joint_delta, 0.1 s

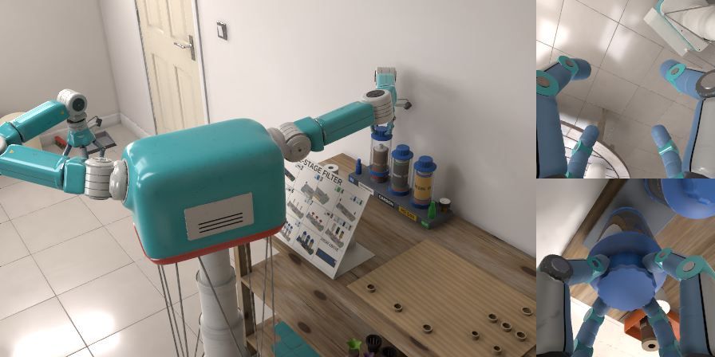R joints 2 97 -10 59 -80 87 51, 286 -767 251, 0 0 -100, -13 99 0, 41, tips 0 -27 122, 28 0 122, 0 27 122, -26 0 122. L joints 76 79 -53 125 -73 98 -31, 355 294 346, 0 0 -100, -9 -100 0, 80, tips 0 46 123, 47 0 123, 0 -47 123, -46 0 123. Torso joints 582. Base. Camera -1408 338 1259, 80 -30 -52, -38 -92 -5

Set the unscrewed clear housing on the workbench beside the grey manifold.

R532531502487509547495485t500518492i474500487m500474488r525500488 L499501500500500500499500t500499500i500500500m500500500r500500500 B500500500
